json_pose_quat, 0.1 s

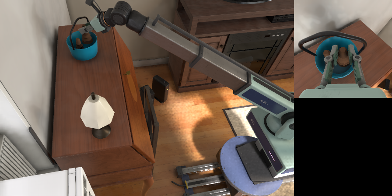R 969 -445 125, 69 -46 -56, -55 -84 0, 25. Base. Camera 897 501 789, -15 -60 -79, -98 20 3
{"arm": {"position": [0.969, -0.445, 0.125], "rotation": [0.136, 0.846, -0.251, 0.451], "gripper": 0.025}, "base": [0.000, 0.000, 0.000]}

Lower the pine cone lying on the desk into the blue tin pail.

{"arm": {"position": [0.975, -0.455, 0.096], "gripper": 0.022}}
